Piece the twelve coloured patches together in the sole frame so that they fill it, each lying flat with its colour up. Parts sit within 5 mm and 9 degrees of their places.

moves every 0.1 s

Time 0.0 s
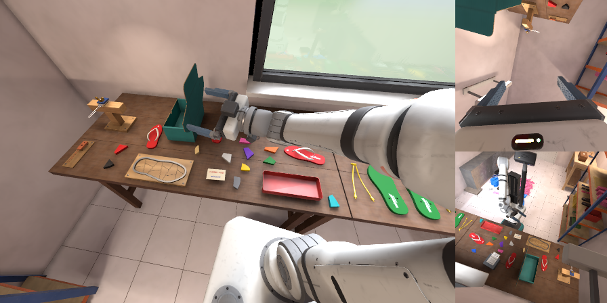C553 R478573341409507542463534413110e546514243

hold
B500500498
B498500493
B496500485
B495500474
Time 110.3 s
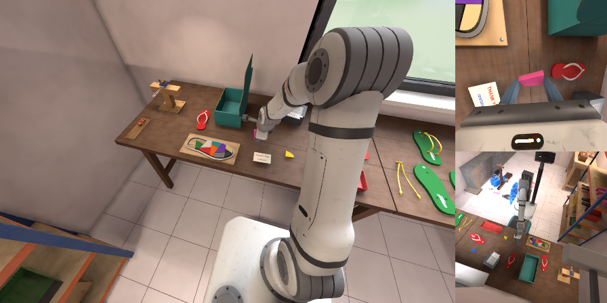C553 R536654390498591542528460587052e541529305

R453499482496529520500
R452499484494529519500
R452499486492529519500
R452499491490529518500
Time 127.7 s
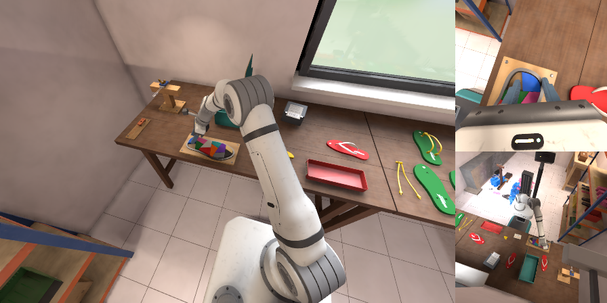C553 R453664394454588496491500600045e510557327

R520483498509504493507
R534485497513507490500
R545488497516509488500
R556490496517511488500
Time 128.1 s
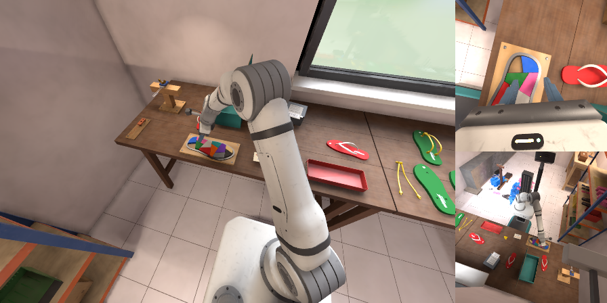C553 R466658393465593515499483599052e515544318

R562492494516511488500
R566494493512511490500
R566495492509511493500
R567497491506512495500
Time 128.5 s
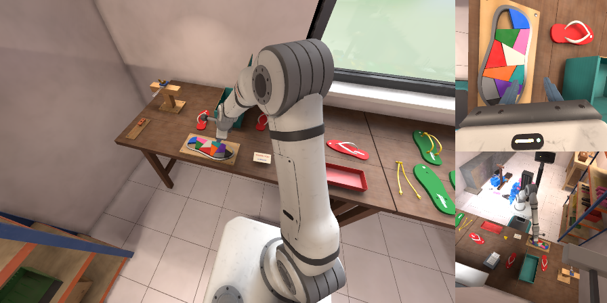C553 R492655390482591537511465593052e524534308

R567498489503512496500
R566500489501512497500
R566500489500512498500
R567501488498512499500
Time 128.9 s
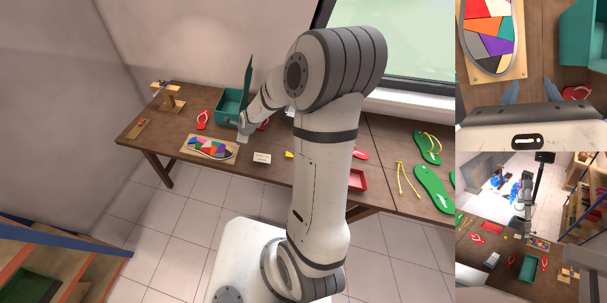C553 R518654385492591542524461589052e534529303

R567502488496512500500
R567503488494513500500
R566505487491513500500
R565506486488513501500
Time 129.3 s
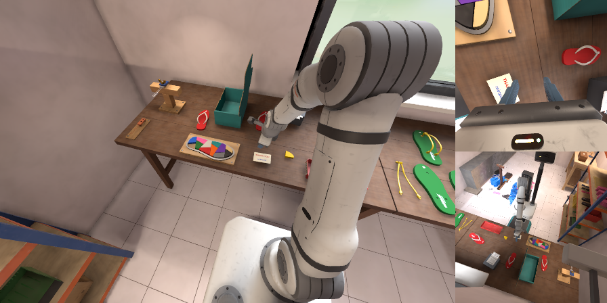C553 R546655380498594535540468586052e545527302

R563507486485513501500
R556508486482512501500
R547508487482510501500
R536508489484508500500
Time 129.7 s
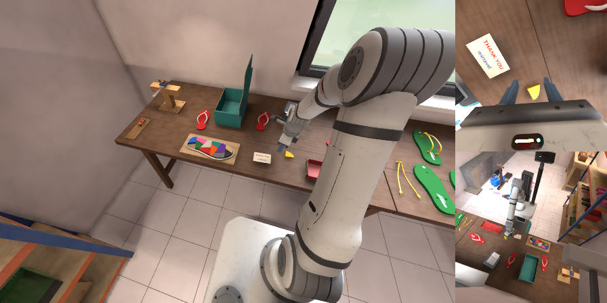C553 R569658374500599513554489583052e555530306

R526508492488506500500
R515507496492503500500
R507506498495501500500
R502503499
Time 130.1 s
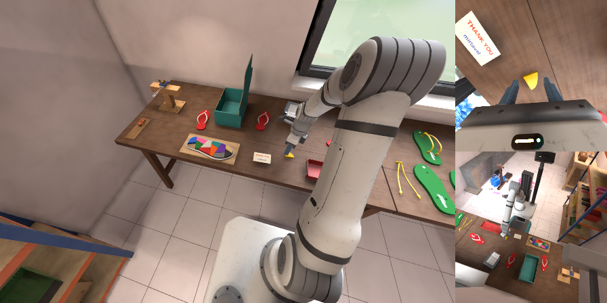C553 R576661372500600500559500581052e559534311

hold
hold
hold
hold
R500507500500501500500
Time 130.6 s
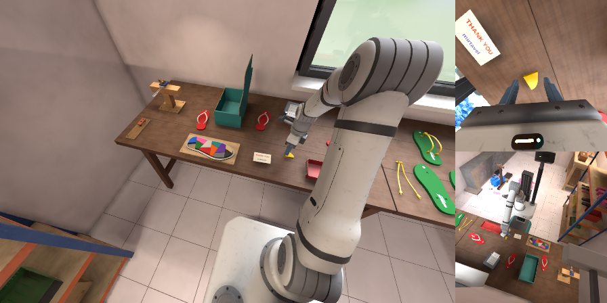C553 R576662372500600500559500581052e560534311

R500514499500502500496
R500518499500502500500
R500516499500502500495
R500511500
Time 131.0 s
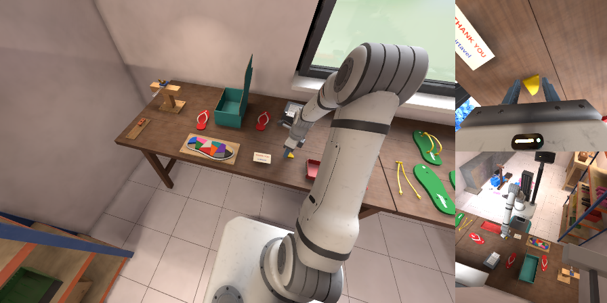C553 R576669371500600500561500579045e561537314

R500506500
R500503500
hold
hold
R500500500500500500482
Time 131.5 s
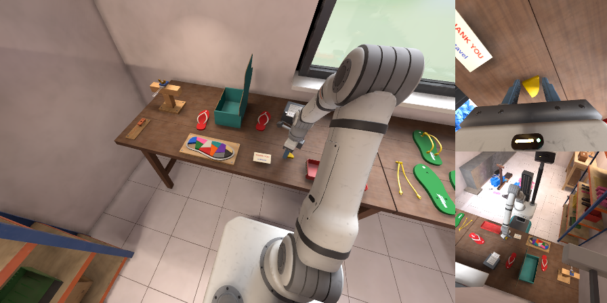C553 R576670371500600500562500579045e561538316

hold
hold
hold
hold
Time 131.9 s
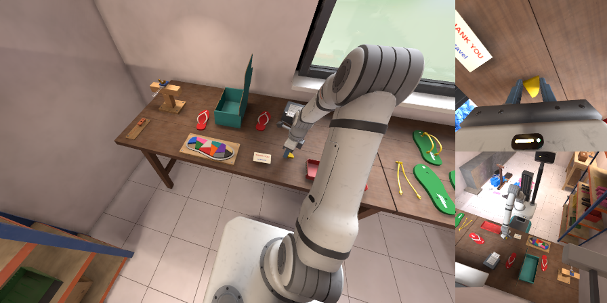C553 R576670371500600500562500579034e561538316

hold
hold
hold
R500497500
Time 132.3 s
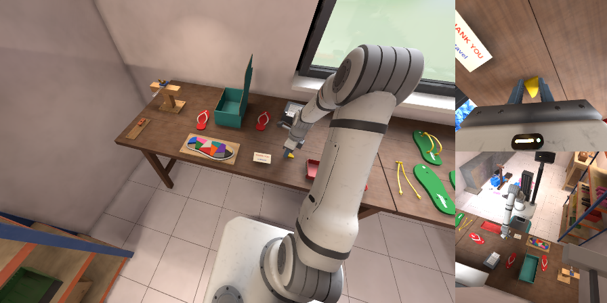C553 R576670371500600500562500579030e561538316

R499493500
R499485500501500500500
R496478500502502500500
R487474502506508499500
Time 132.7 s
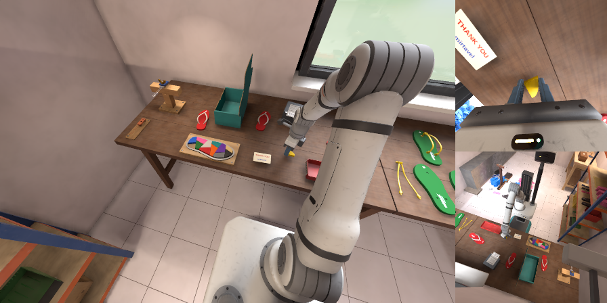C553 R575665371500600501562499578030e560535312

R477474505511515499500
R466477507514522500500
R460481508516526503500
R455485508515527506500
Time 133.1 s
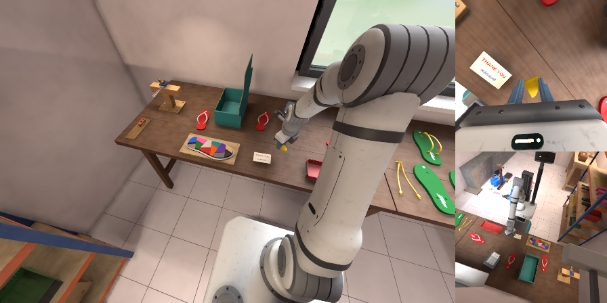C553 R563655374503598519582487556030e552528302

R454487508514528509500
R453490508511528511500
R452492507509528513500
R451494507507528515500
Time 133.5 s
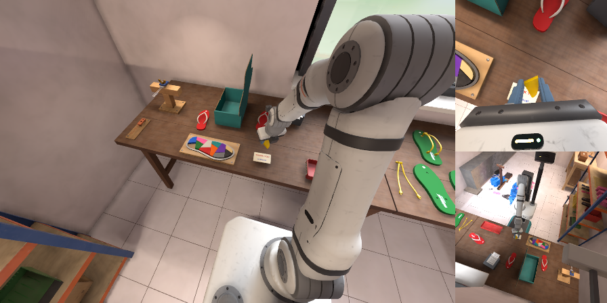C553 R543651378500594535598493517030e544524297

R451495506505528517500
R451496506502528517500
R451497506500528517500
R450498505498528518500
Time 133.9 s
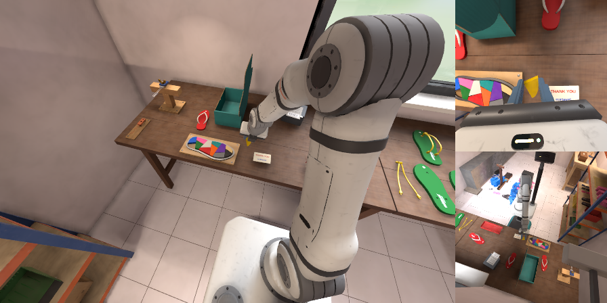C553 R523649380494591540596517478030e537525297

R451499505497528518500
R452499504496528517500
R452501504495529516500
R452502504493529515500
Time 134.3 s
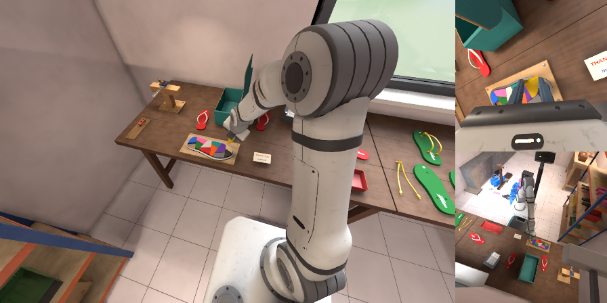C553 R503649382488591539573535441030e529527299

R452503504491529514500
R453503503490529513500
R455504502489529511500
R456506502487529509500
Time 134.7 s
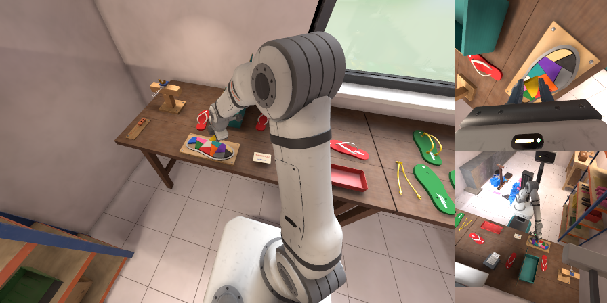C553 R483650384486594532535535413030e520531303

R457507503485529506500
R458509502484530503500
R460510501485529500500
R465512500486526498500
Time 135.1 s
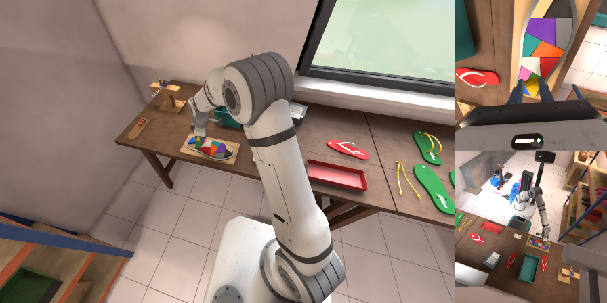C553 R466654385492598516493515401030e509541311

R471512500487523496500
R478513500490518496500
R485513500493512497500
R492511500496506498500
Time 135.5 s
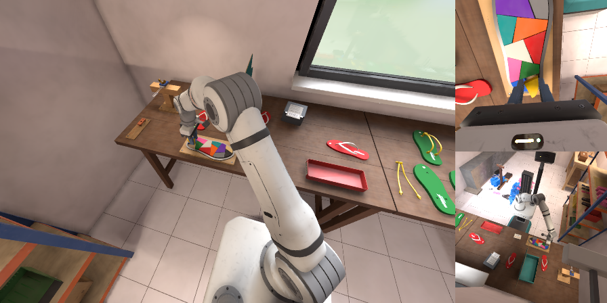C553 R456659385499600502468501405030e500552317

R497507500498503499500
R499504500
hold
hold
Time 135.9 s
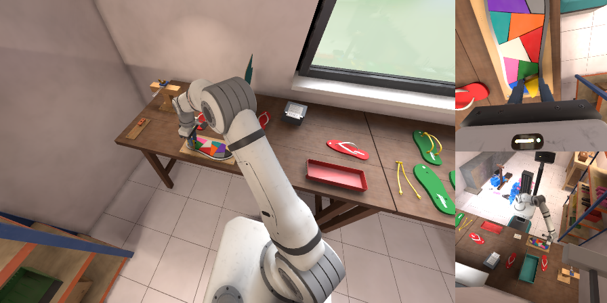C553 R455662385500600500465500406030e499554319

hold
hold
R500502499
R500505499
R500507499
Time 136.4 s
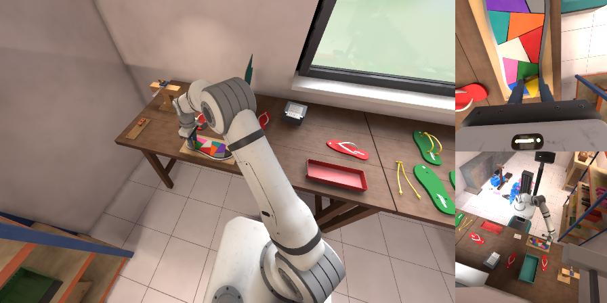C553 R455663385500600500465500406030e499555319

R501507500
R502506500
R502504500500499500500
R501503500
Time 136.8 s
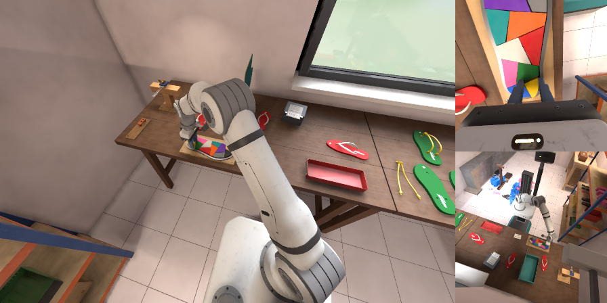C553 R455665385500600500466500406030e499556320

hold
hold
R500500500500500500512
hold
hold
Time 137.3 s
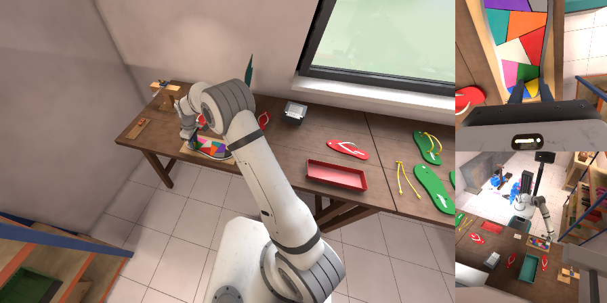C553 R455666385500600500466500406030e499556320

hold
hold
hold
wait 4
R500494500
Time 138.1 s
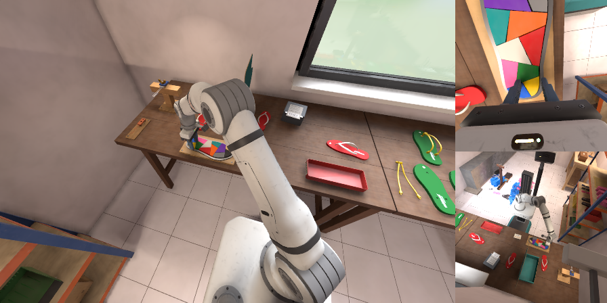C553 R455666385500600500466500406042e498556320

R500487499501499500500
R501477498502496501500
R503471495504492503538
R506468492508485505500
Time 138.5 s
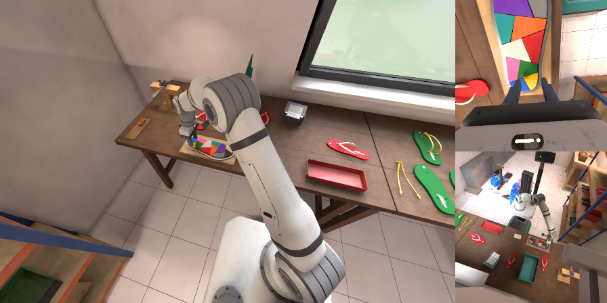C553 R456657384498600503471502404042e501550316

R509469488512478506500
R511472485516473505500
R511475483518471504500
R510478484517472503500
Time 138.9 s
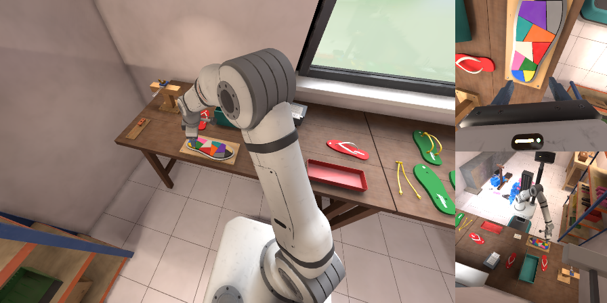C553 R460646378487597521506522403078e510535303

R509480486516476502500
R508483490513482501500
R505485492509487500500
R503489496505492500500
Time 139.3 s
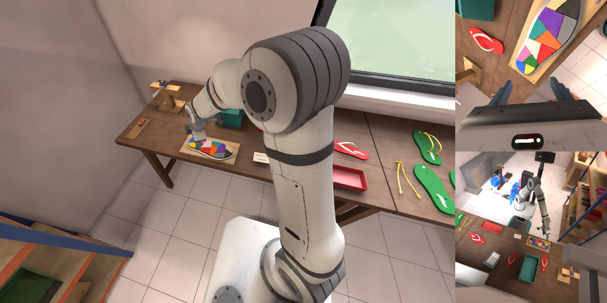C553 R463638373477591535532541414080e517527293

R501493498
R501496500501499500500
R500498500
hold
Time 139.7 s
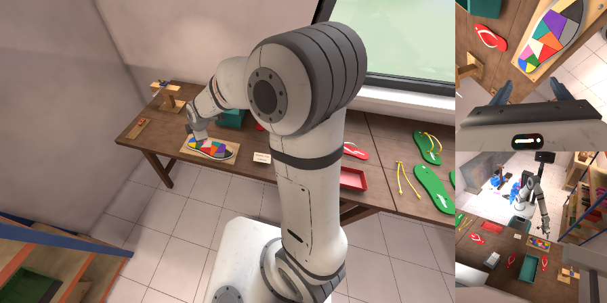C553 R463636373476590536535543417080e518525291

hold
hold
hold
hold
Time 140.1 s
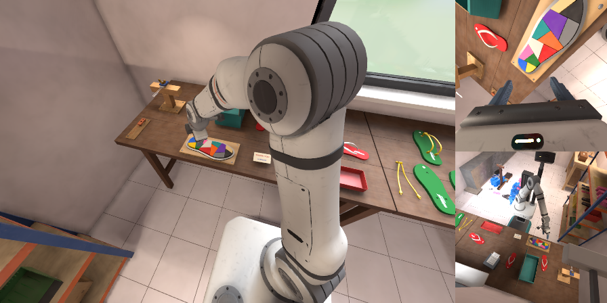C553 R463636373476590536535543416080e518525291

hold
hold
hold
hold
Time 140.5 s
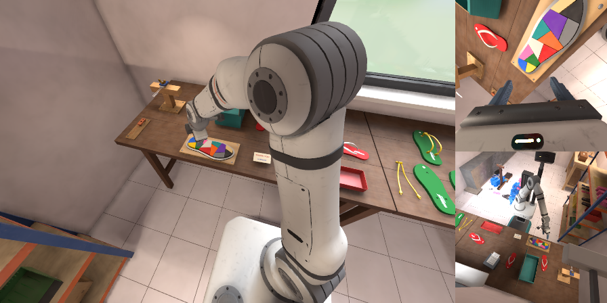C553 R463636373476590536535542416080e518525291

done
